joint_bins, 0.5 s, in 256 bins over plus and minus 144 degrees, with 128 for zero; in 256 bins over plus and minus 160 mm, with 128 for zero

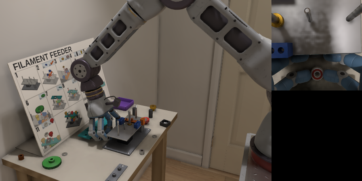R joints -10 44 92 3 62 -82, 818 103 8, -31 0 -95, 1 100 0, 21, tips 18 -19 131, 18 18 130, -18 18 130, -18 -17 130. Torso joints 383. Base. Camera 396 762 495, 41 -83 -37, -90 -44 -1

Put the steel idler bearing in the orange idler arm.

128 128 128 128 128 128 11 128 133 128 128 123 129 128 130 128 128 126 128 128 128 128 128
